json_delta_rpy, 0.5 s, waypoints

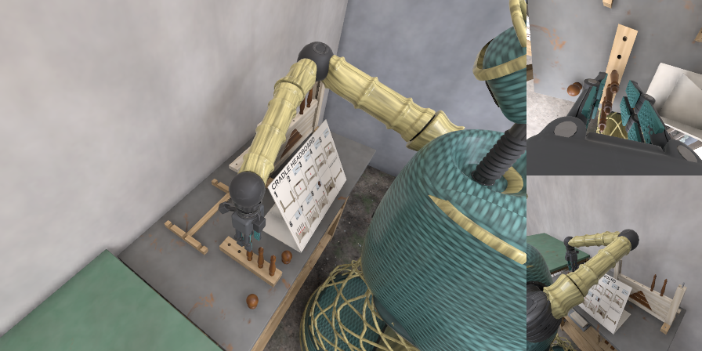R 460 272 165, 0 0 -100, 7 -100 0, 34. Base. Camera 163 591 919, 42 -53 -74, -78 -63 2

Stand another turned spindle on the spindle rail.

{"arm": {"position": {"x": 0.5, "y": 0.3, "z": -47.1}, "rotation": {"roll": 0.1, "pitch": 0.0, "yaw": -0.1}}}
